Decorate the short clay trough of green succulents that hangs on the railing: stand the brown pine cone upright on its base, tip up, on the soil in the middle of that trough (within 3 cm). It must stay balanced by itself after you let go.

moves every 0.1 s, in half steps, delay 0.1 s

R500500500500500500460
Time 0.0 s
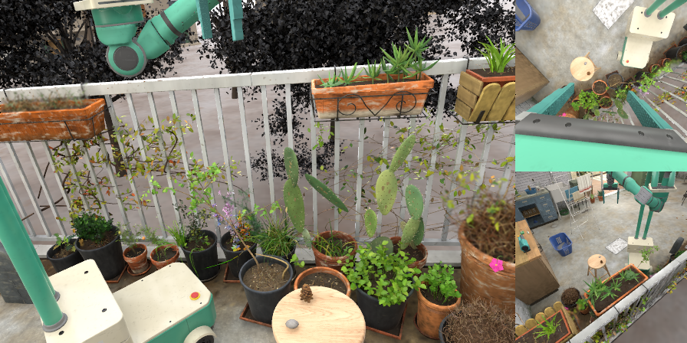C527 R478524474500600500440500580128e485486565

R502516500498498500460
R504538497498494498463
R508564497496488499500
R509584493492484497500
R513598492489478496500
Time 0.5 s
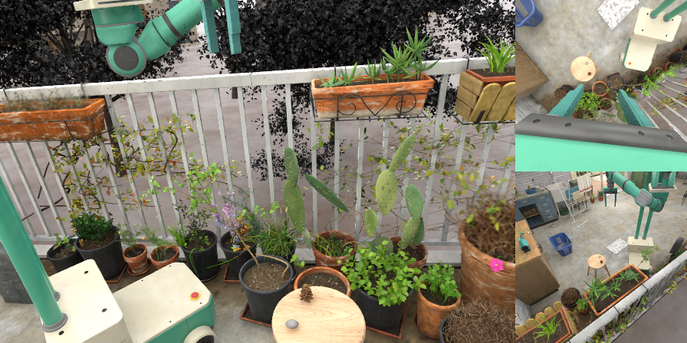C527 R479535473501600497434503575084e487489567

R513602490487472496500
R513602490483468496500
R513598492483468494500
R511592492483468494500
R511586492483466494500
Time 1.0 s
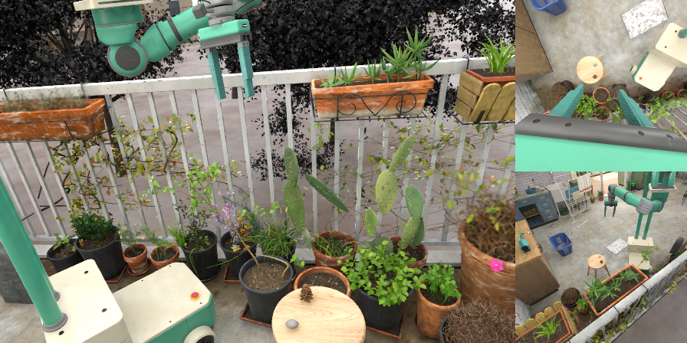C527 R483563470508599486417515554084e490501575

R511582492485466494500e509542519
R511578494485468494500
R511576494483468494500
R511572494483466494500
R511570494485466496500
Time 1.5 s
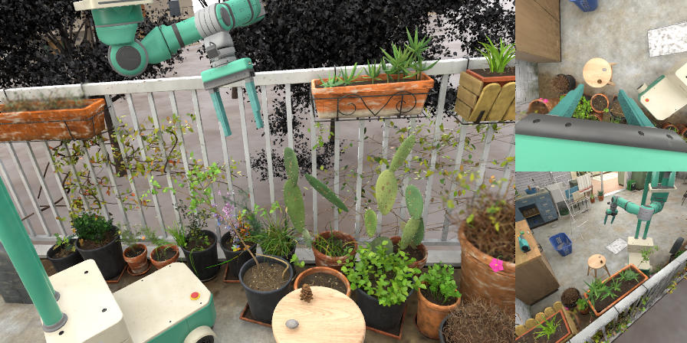C527 R486585468520595475406525522084e493512580

R511568494485468494500
R511568494483468494500
R511568494483466494500
R512566496485466494500
R511566494485468494500
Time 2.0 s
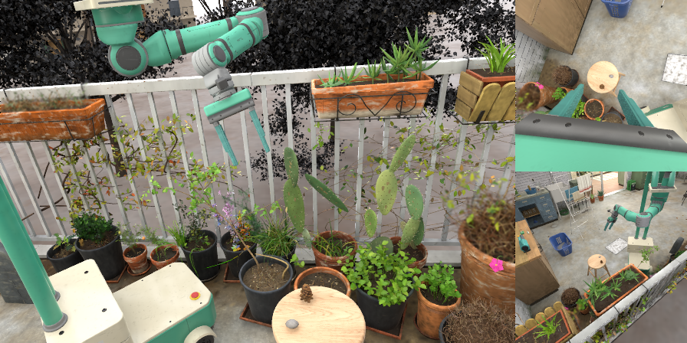C527 R489604467533589470406530487084e495525580

R509566495485468494500
R507566493485466494500
R512566498485466494500
R516566502485466494500
R514566502485466494500
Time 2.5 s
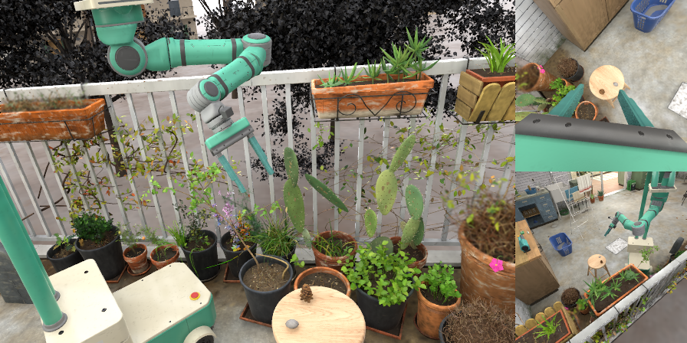C527 R492623465547583470416531455084e497547575

R512568500485466494500
R512568498485466494500
R512568496485468494500e482580476
R512570498485468494500e479578479
R514572498485468494500e476576477
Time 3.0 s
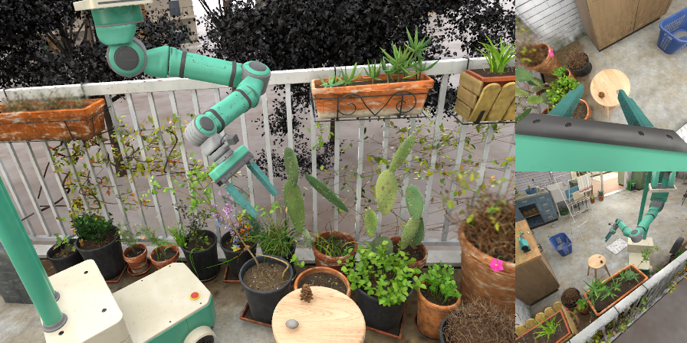C527 R496641465560576475437525426084e493570571

R514576498485466494500e494532456
R514578500485466494500e515480427
R516578502485466494500e518466414
R518582501485466494500e508484414
R520590499485468494500e494508420
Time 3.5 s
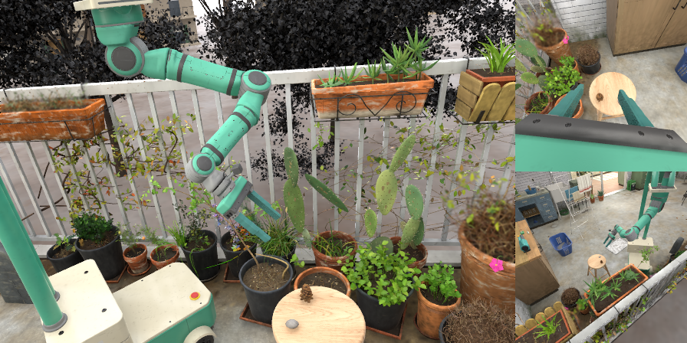C527 R500663465570570486465516408084e492576556

R522596499485468494500e484528430
R522600501485468496500e477542439
R522602501486470498500e470550448
R526602500488476498500e467552454
R530602500492482497500e466552459
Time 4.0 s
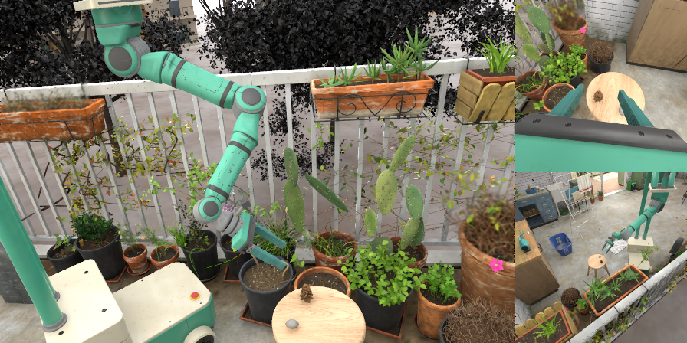C527 R507690465576565498494503400084e487584537

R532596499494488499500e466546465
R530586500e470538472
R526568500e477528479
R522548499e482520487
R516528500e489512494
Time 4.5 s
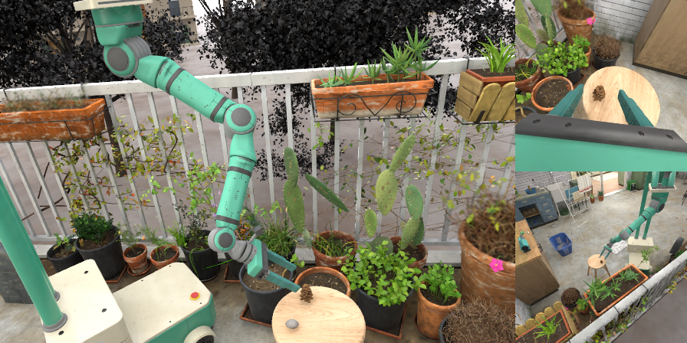C527 R515713465577564501502500400084e479596527

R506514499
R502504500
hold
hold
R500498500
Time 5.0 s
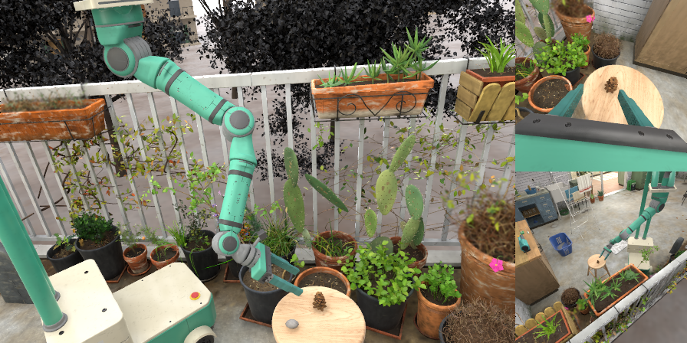C527 R517716465577564501502500400084e477598526

hold
hold
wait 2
R514500488500502500478
R530500473500506500500
R541502462500510500500
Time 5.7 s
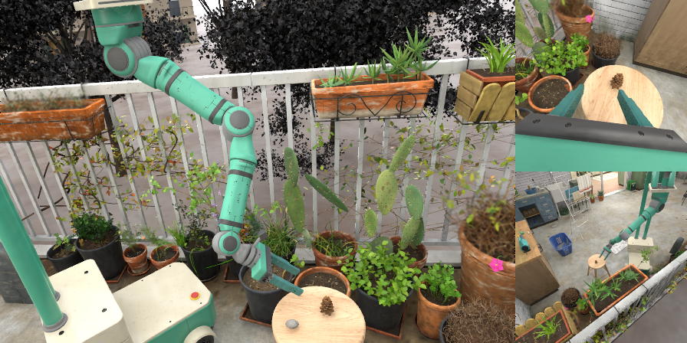C527 R519716463577564500500500400062e477598525

R548504456500512500500
R550508456500512500500e492498471
R551514460500512500500e485502470
R548528469
R542542484
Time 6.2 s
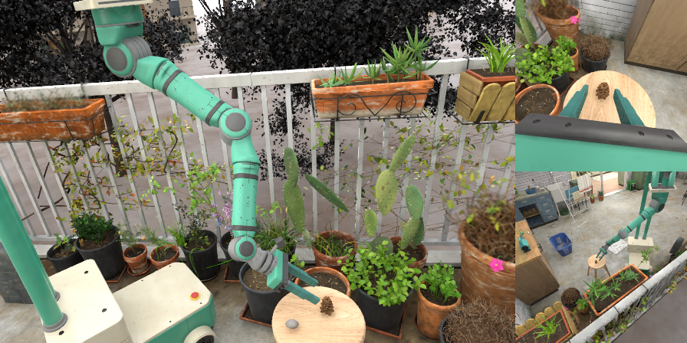C527 R531718452577564493491500400062e475598519

R533548491498502500500
R528544496
R520534499
R512524500
R506516501
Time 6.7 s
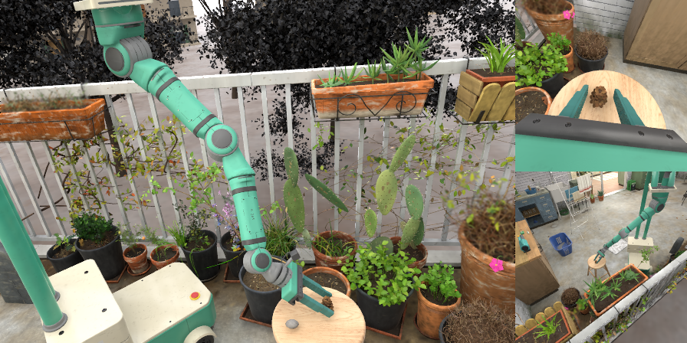C527 R540729450576564492490500401062e463608511

hold
R502502500
hold
hold
R498500500
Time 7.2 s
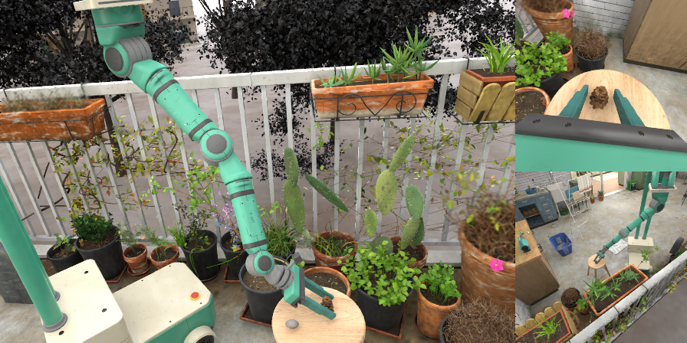C527 R541731450576564492489499401062e459610510

R498500500500500500495
hold
R500500500500500500495
hold
R500500500500500500495
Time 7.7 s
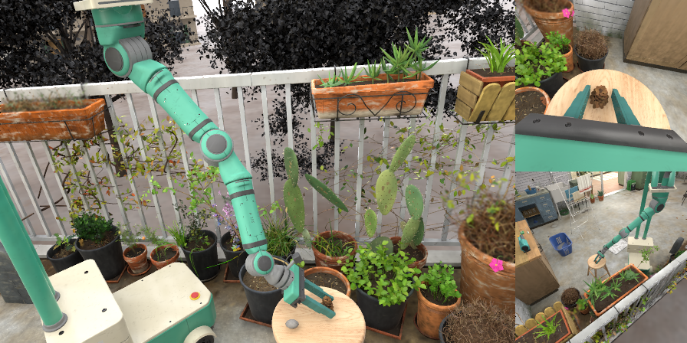C527 R541731450576564492489499401052e459610510

hold
R500500500500500500495
hold
R500498500500500500495
hold
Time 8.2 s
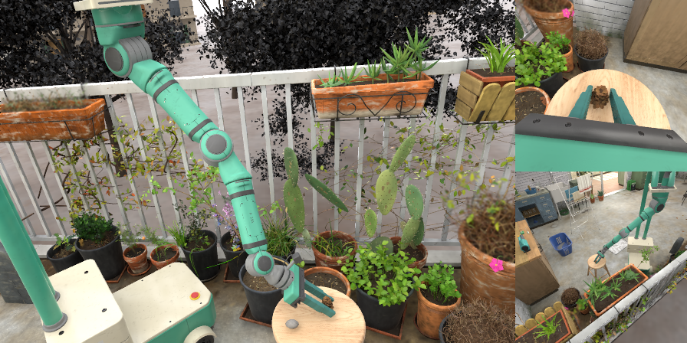C527 R541731450576564492489500401037e459610510

R500500500500500500495
hold
R500500500500500500495
hold
R500500500500500500504
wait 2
R498482500
R494462503
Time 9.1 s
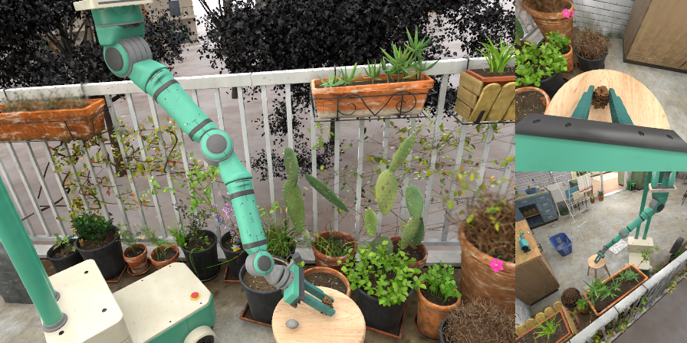C527 R541731449576564492489500401035e459610510

R497442508500498500500
R498428516500494502500e568436534
R506414527500490502500
R512406541502486500500
R520406552502484500500
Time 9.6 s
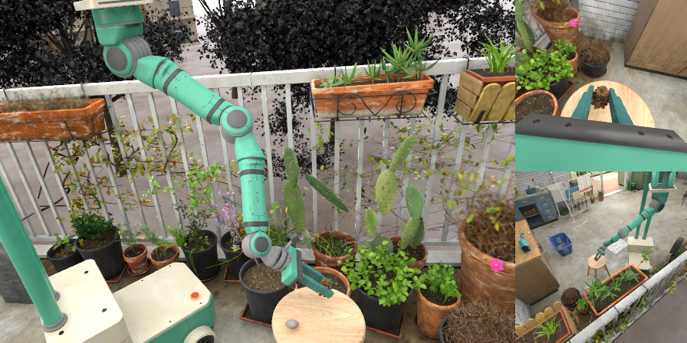C527 R541712454576564495494499400035e476596520

R527410561502482500500e550434549
R534414564500480500500e543436546
R536416567500478500500e537442547
R537416571500476500500e531444548
R535416572502474500500
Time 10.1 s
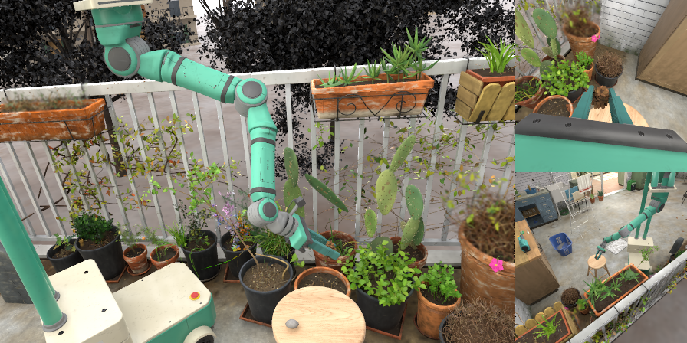C527 R548688470576564509512499401035e490578534

R535416572502472500500
R535418570500472500500
R532418568500472500500e518448538
R530418566502472500500e515448532
R530418566502472500500e513450530
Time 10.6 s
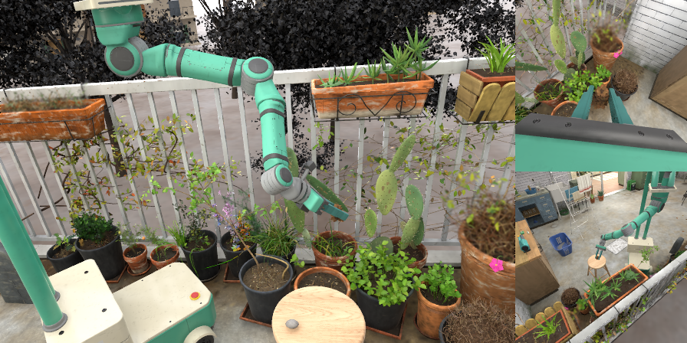C527 R557666490571564527536499407035e496564547

R532418568500472500500
R530418566500472500500
R530418568502472500500
R530418568502472500500
R530418566500474500500
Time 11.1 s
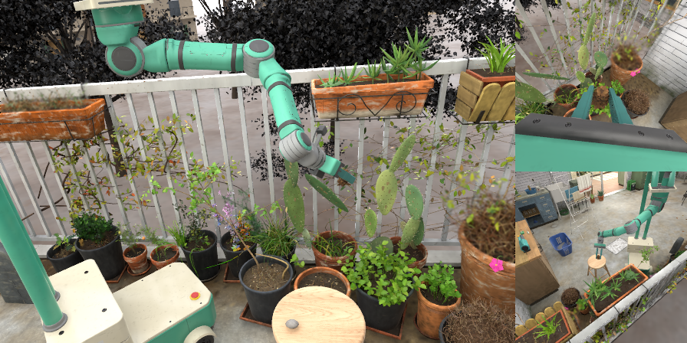C527 R565643508562564545559500419035e498551557

R528418567500476500500
R528418567500476500500
R528418567502476500500e499450522
R530418566502478500500
R531416562500480500500
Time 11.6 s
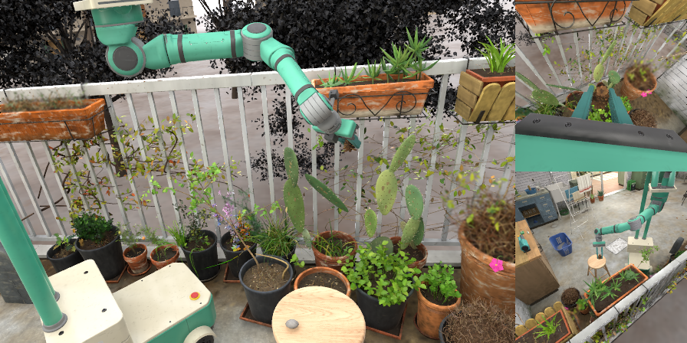C527 R573621527550564558576500435035e498538565

R531418562500482500500
R532420564500486500500
R530420566502488500500
R530422568502492498500
R535426570500496498500
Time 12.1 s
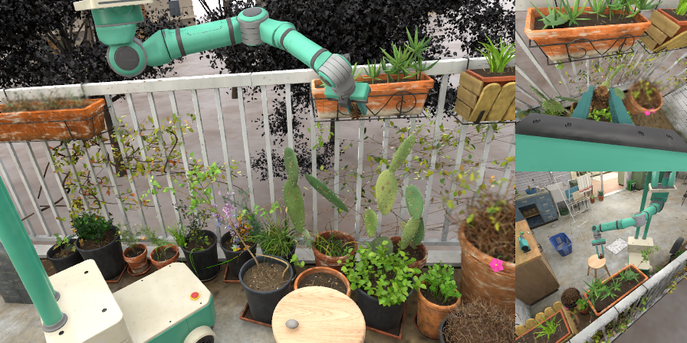C527 R583596546541564565585500447035e496524574

R536430578500498500500
R536432580
R536440582
R537448586
R539456589
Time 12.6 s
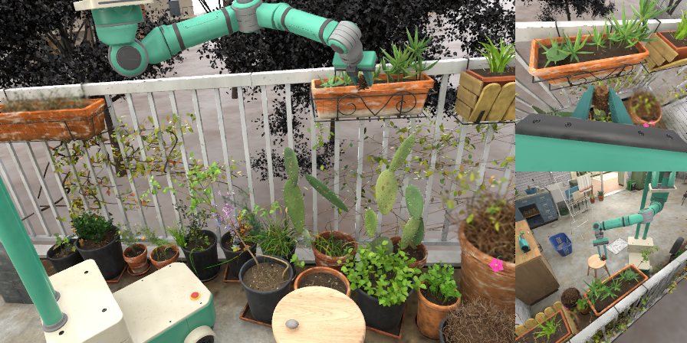C527 R592581566540565565585500448035e493517583

R538462593
R536472594
R536482592
R533492588
R528498577
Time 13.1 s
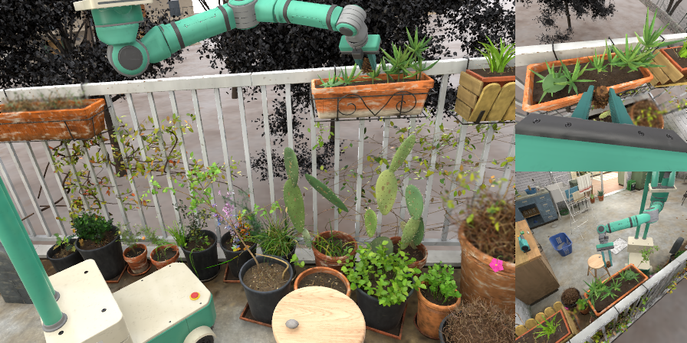C527 R602573591540565565585500448035e490514591

R521502562
R514504542
R509502521
R503500510
R500500502
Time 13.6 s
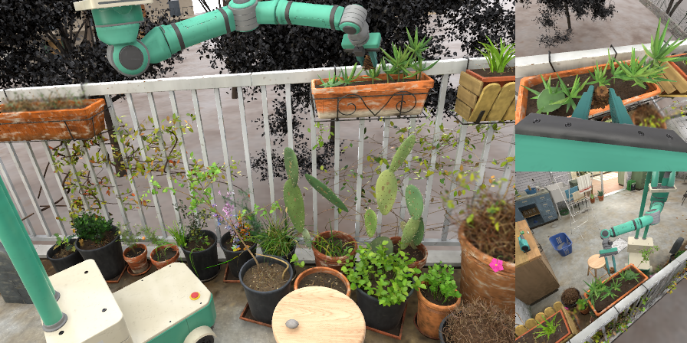C527 R606573603540564565585500447035e489517595

R500500498
hold
R500500498
hold
hold
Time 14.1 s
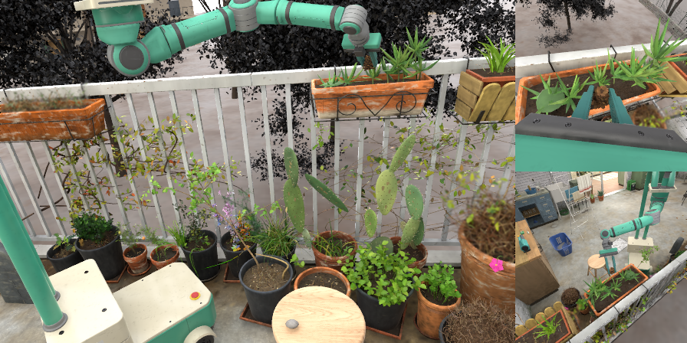C527 R607574603540564565585500447035e489517595

R496498501
R498500500
R500500500
hold
hold
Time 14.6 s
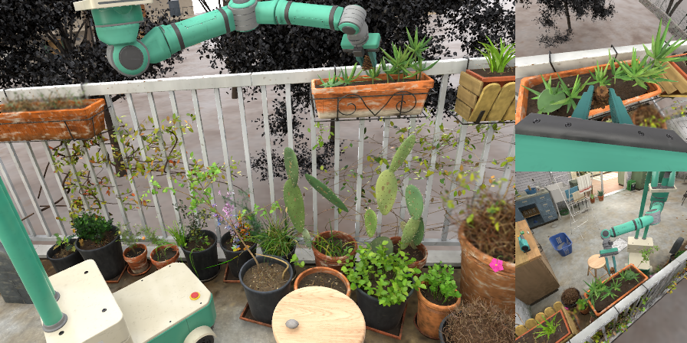C527 R606574604540564565585500447035e489517595

R500500500
R503508508
R505520519
R509532531
R513542547
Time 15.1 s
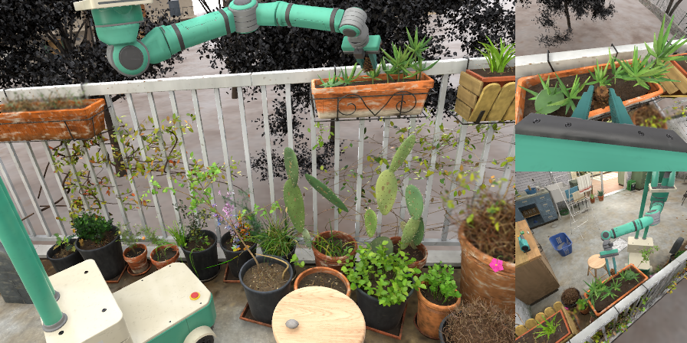C527 R607576606540564565585500447035e489518595

R514542551
R513540545
R511536535
R508534525
R504528514
